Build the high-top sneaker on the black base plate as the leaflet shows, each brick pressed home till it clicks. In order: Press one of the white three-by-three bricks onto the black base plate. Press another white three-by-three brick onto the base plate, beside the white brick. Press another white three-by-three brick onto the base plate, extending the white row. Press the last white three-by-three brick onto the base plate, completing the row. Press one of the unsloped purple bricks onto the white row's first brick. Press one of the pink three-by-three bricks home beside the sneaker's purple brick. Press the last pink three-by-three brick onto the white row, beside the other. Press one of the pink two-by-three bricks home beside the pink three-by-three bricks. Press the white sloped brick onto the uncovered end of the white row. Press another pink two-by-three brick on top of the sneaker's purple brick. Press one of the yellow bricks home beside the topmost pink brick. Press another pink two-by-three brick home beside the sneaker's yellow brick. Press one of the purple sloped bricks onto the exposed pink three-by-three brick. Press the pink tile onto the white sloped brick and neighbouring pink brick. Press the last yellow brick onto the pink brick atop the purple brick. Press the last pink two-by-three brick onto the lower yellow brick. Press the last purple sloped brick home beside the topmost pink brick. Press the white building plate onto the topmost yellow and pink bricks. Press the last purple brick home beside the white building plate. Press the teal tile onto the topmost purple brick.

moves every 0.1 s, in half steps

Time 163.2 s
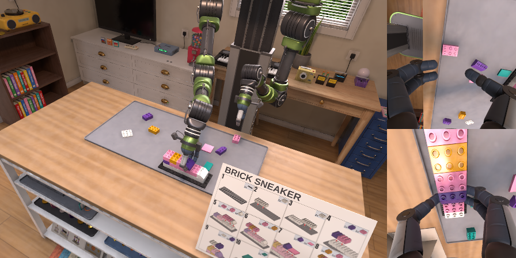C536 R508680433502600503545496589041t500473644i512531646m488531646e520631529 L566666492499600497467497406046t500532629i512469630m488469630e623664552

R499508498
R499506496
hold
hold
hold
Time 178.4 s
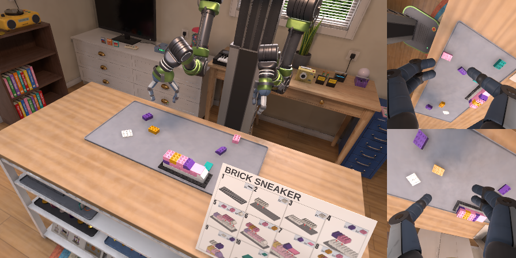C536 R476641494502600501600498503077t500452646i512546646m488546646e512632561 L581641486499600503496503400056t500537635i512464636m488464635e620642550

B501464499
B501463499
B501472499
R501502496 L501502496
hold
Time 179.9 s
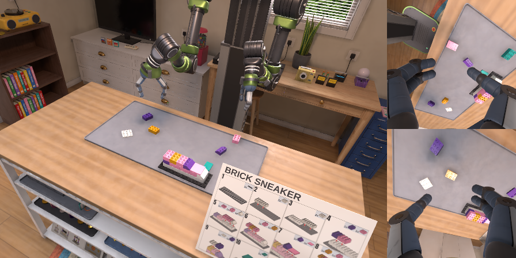C536 R463641500503600501600497502077t500452646i512546646m488546646e499632567 L568641492500600502496502400056t500537635i512464636m488464635e607642556

hold
R498516499500506500500
R499534498500514500500
R501564496500526500500
R501590496500538500500
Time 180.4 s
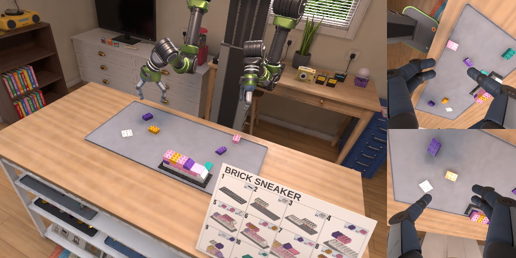C536 R463647500503600500600497493077t500452646i512546646m488546646e499633568 L567641492500600502496502400056t500537635i512464636m488464635e607642556

R501614496500548500500
R499626496500552500500
R499628496500552500500
R501620496500550500500
R501596496500540500500
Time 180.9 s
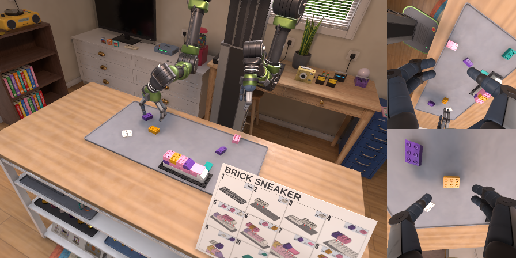C536 R463671500503600499591497458077t500452646i512546646m488546646e500634571 L567641492500600502496502400056t500537635i512464636m488464635e607642556

R501568496500528500500
R499538496
R498518499498506501500
R498508499
hold
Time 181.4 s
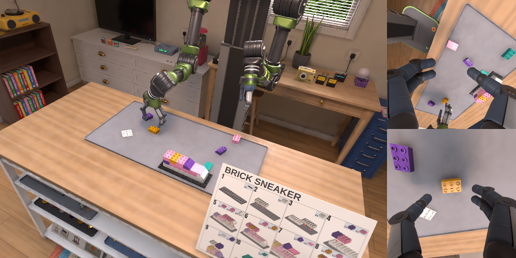C536 R463677500502600498586497450077t500452646i512546646m488546646e500634571 L567641492500600502496502400056t500537635i512464636m488464635e607642556

hold
hold
hold
R501504496
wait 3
R499516496t500504500i500495500m500495500
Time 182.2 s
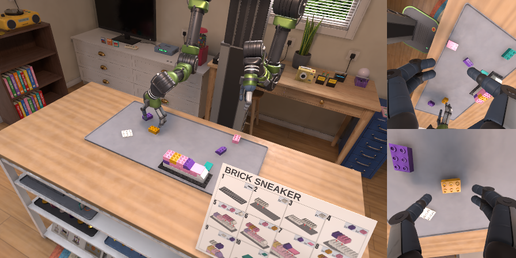C536 R464678500502600498587497450077t500452646i512546646m488546646e500634571 L567641492500600502496502400056t500537635i512464636m488464635e607642556

R499528496502500501500
R499542498t500504500i500495500m500495500
R499546498t500505500i500495500m500495500
R499548498t500505500i500495500m500495500
R499544496t500505500
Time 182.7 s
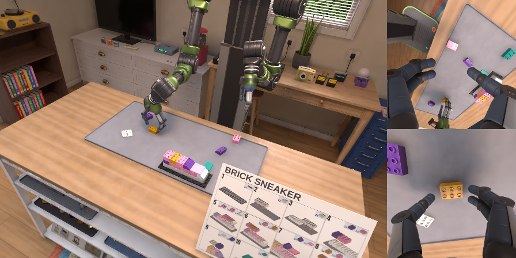C536 R464685500502600499587498450062t500459646i512539646m488539646e500634571 L567641492500600502496502400056t500537635i512464636m488464635e607642556

R499536496
R499526496t500510498i500492499m500492499
R499516496t500504499i500497500m500497500
Rt500499500i500500501m500501500
Ri500503501
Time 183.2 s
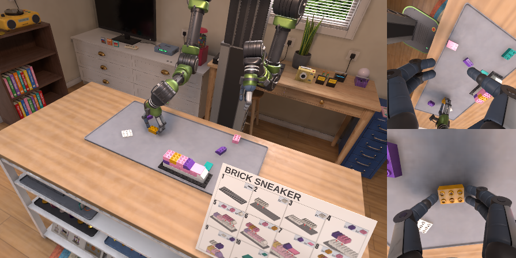C536 R464689500502600499587498450054t500464645i512535647m488535646e500634572 L567641492500600502496502400056t500537635i512464636m488464635e607642556

hold
hold
hold
Rt500509500i500491500m500492500 L499516498500504500500
Rt500512500i500488500m500488500 L499532498500508500500
Rt500512500i500488500m500488500 L499564498500516500500
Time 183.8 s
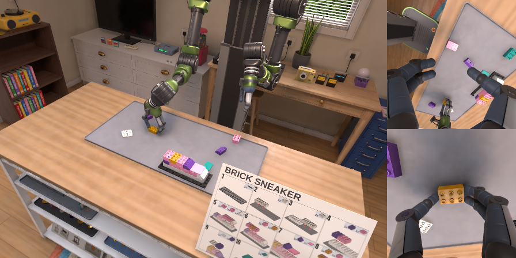C536 R464689500502600499587498450044t500469646i512530647m488530646e500634572 L568644492500600502493502400056t500537635i512464636m488464635e608642557

R499502496t500502499i500498499m500499500 L499590498500522500500
R500490494500498500500t500511496i500491497m500493498 L499614498500528500500
R503474487500492500500t500521493i500484495m500486496 L499626498500532500500
R511452466500474500500t500526491i500480494m500481495 L499628498500532500500
R521436442500452500500t500524492i500480494 L499620498501530502500
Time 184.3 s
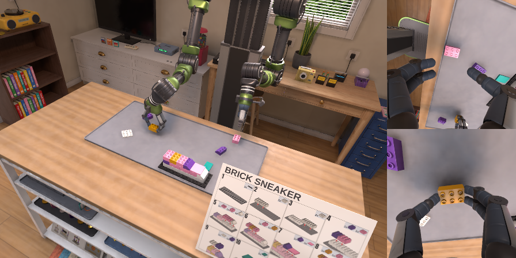C536 R465683497502600499590498457042t500471644i512530647m488530646e501634571 L568667492502600503473503404056t500537635i512464636m488464635e617641568

R533432418500432500500t500525492i500478494m500480495 L499596498499524502500
R541436401499418498500 L499568498499518502500
R544446390499410498500 L499540498
R545454386500406500500
R546462383500404500500
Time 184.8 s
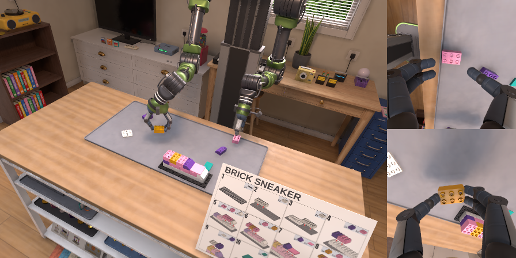C536 R473671479503600501600497509041t500471644i512530647m488530646e502630561 L568677492501600502463502407056t500537635i512464636m488464635e620640573

R546468383500404500500
R548474381498404499500
R548478381498404499500
R547486385498408499500
R543496393498416499500
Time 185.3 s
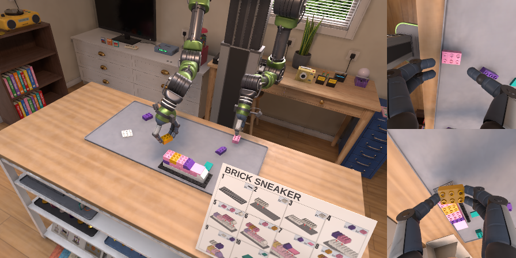C536 R483665456502600503571497571041t500471644i512530647m488530646e503621548 L568677492501600502463502407056t500537635i512464636m488464635e620640574

R533506416498436499500
R521516440498456499500
R509524466498476499500
R503528482
R500526492
